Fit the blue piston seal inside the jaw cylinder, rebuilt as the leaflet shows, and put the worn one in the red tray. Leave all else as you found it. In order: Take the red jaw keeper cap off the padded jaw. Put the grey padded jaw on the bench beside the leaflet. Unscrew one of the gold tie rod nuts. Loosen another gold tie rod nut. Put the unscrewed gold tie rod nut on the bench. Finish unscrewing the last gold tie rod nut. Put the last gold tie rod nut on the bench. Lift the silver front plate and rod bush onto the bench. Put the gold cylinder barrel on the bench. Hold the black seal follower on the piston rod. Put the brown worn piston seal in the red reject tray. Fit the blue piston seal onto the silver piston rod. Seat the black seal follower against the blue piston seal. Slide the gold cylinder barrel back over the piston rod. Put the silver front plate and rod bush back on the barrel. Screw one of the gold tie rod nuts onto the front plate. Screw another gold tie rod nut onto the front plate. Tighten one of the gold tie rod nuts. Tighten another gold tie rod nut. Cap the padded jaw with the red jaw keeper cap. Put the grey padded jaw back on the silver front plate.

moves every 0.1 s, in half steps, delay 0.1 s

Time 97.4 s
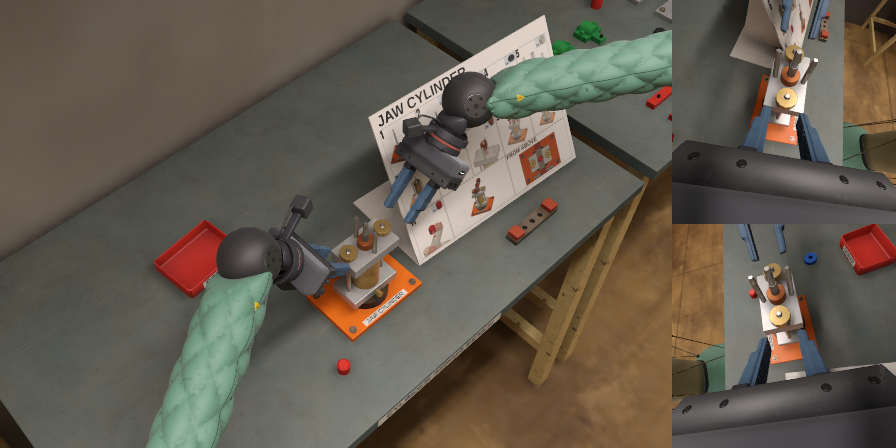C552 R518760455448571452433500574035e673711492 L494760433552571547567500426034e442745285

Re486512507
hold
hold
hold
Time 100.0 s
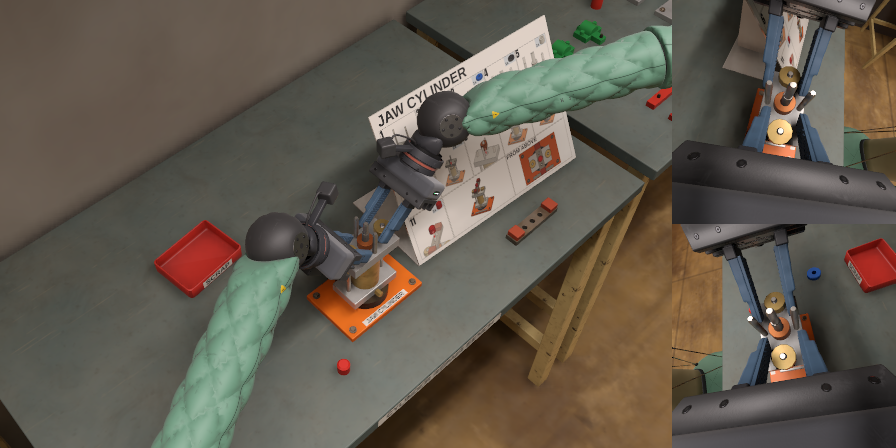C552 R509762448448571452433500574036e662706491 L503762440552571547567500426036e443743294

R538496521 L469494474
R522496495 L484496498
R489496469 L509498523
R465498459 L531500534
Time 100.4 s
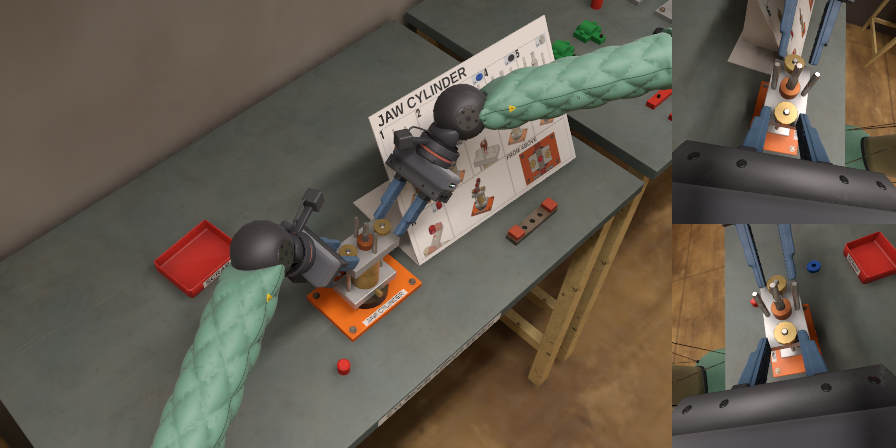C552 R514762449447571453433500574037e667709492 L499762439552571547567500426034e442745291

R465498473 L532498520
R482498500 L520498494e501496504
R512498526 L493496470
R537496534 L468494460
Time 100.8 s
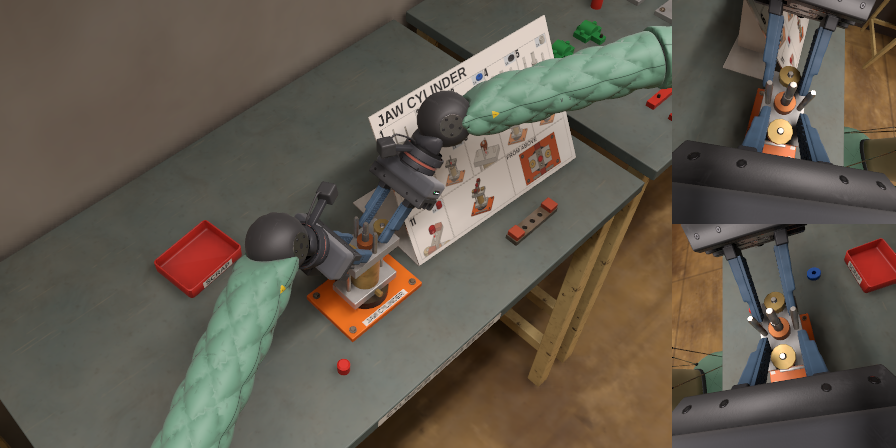C552 R510762449448571452433500574037e664707492 L502762439552571548568500426036e443743292

R537496519 L469496474
R520496492 L482496498
R489496469 L509496523
R464498461e444488501 L533498535
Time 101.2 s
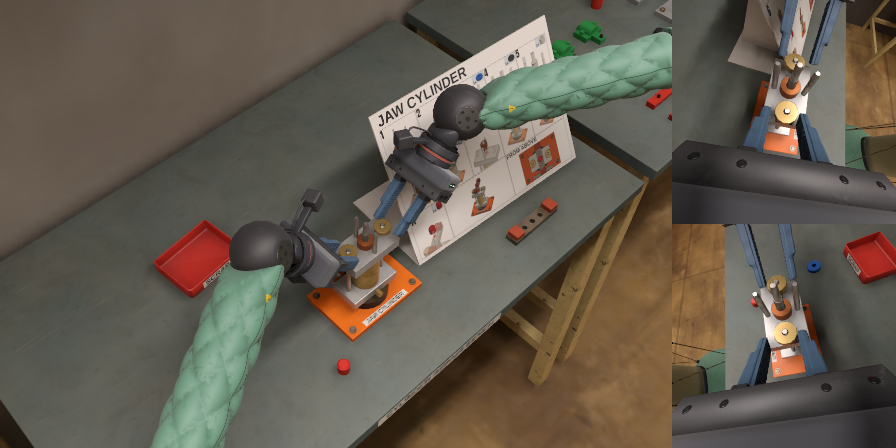C552 R513761449447571453433500574037e667708492 L499762439552571547567500426035e442745291

R467500474 L534498520
R484498500 L520498494
R510496525 L493496470
R535496533 L468496460
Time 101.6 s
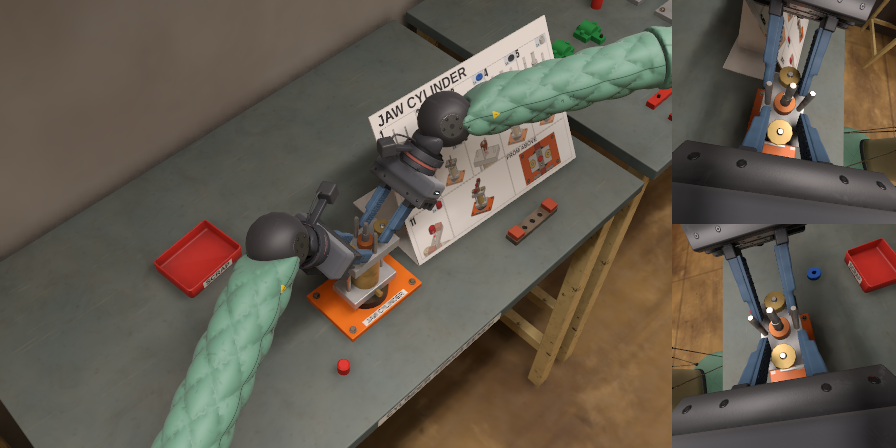C552 R509762448448571452432500574036e662707492 L503762440552571547567500426035e443744294

R537496519 L468496472
R520496492 L484496500e500506508
R491498469 L509496525e505498538
R466498461 L533498535e508496553
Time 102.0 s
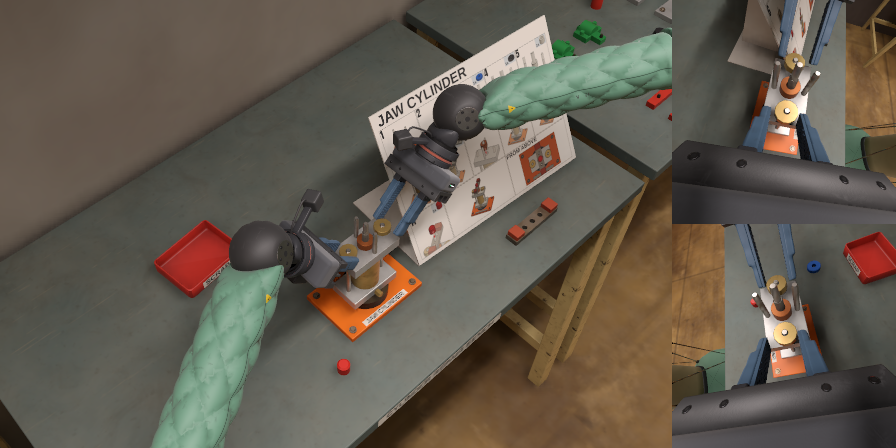C552 R514762450447571453433500574037e668709492 L499762439552571547567500426035e442744291

R465498473 L535498519
R480498497 L520498494
R511498523 L491496469
R535496533 L468496460
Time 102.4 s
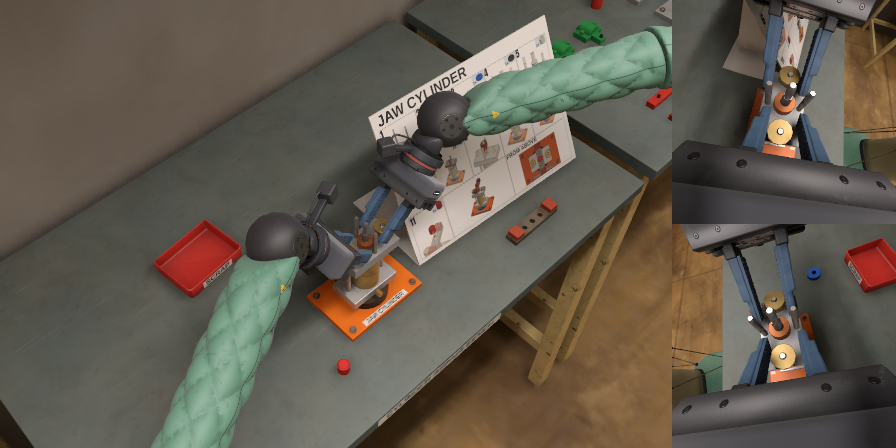C552 R510762449448571452433500574036e664707492 L502762440552571548568500426035e443744293

R538496521 L468496472
R522496493 L484496500
R491496469 L509496523
R465496459e444486501 L533498533
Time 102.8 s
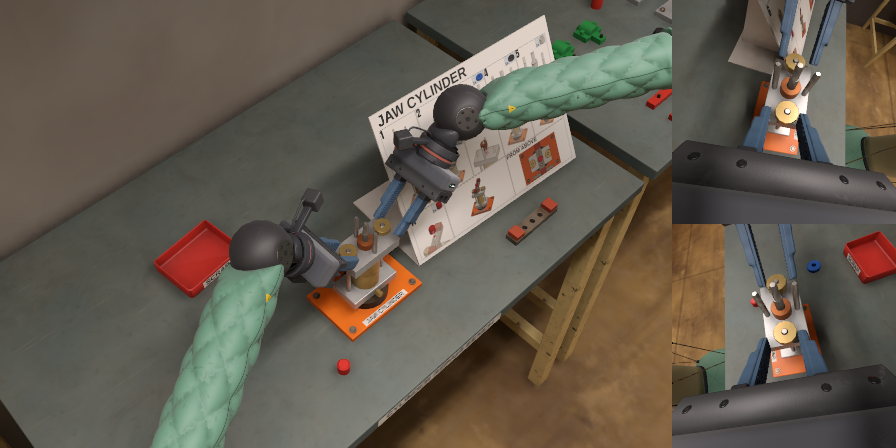C552 R514761450447570453433500574037e668708492 L499762439552571547567500426035e442745291

R463500473 L534500520
R480500497 L520500494
R513498524 L493496470e496508481
R535494535 L469494458e494510464
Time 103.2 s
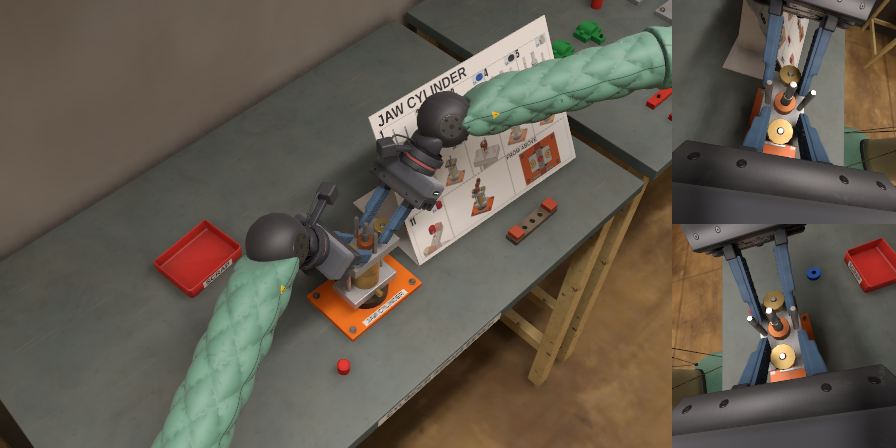C552 R509762448448571452433500574036e662707492 L503762440552571548567500426035e443744294

R530494530 L476494463
R512496511
hold
hold
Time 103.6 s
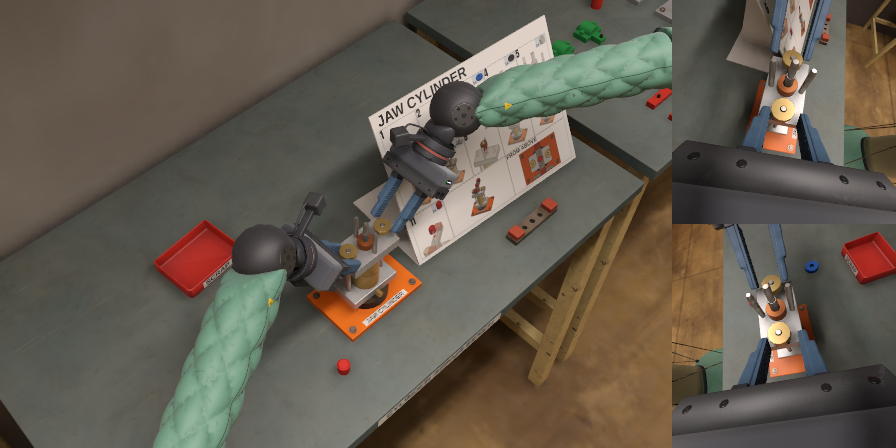C552 R514762453448571452432500574036e668711492 L498762436552571548568500427035e442744288

hold
hold
R507494489 L496492501
R509492480 L493492511
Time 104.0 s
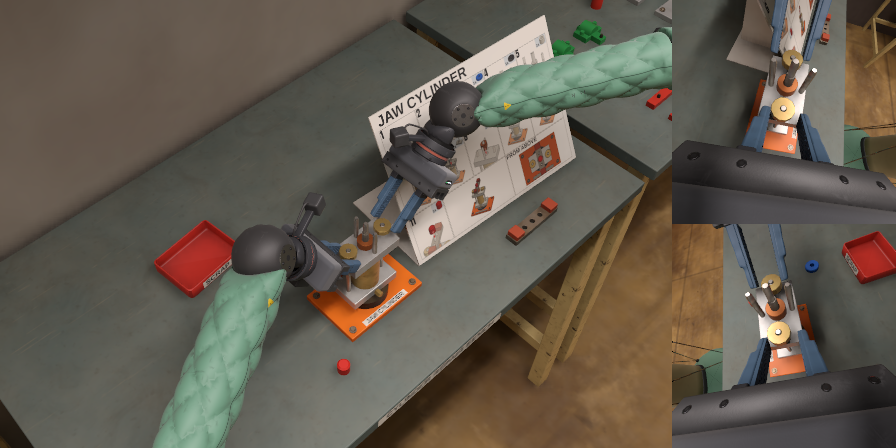C552 R514762452448571452432500574035e668711492 L498762436552571548568500427034e442744288

R489494467 L512494526
R466498461 L535498533
R465500473 L534498520
R480498497 L520498494
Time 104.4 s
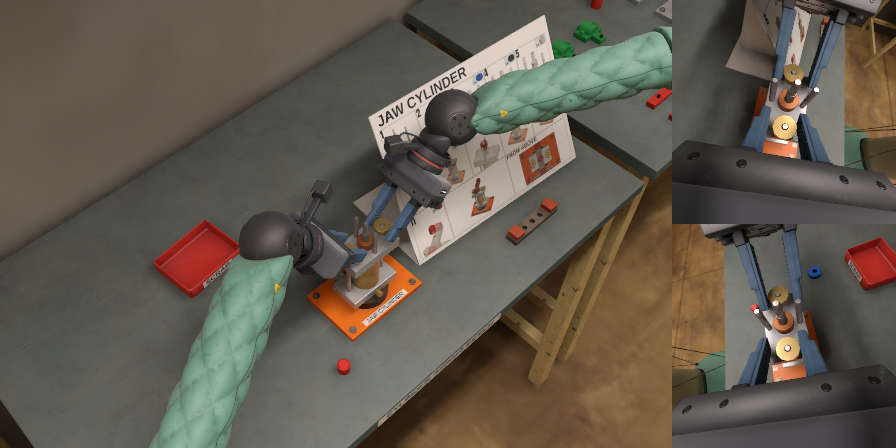C552 R510761447448571453433500574035e663706491 L502761441552571547567499426034e443744295

R511496523 L493496470
R535496533 L468496460
R537496519 L468496472e495514478
R522496495 L482496498e500506508
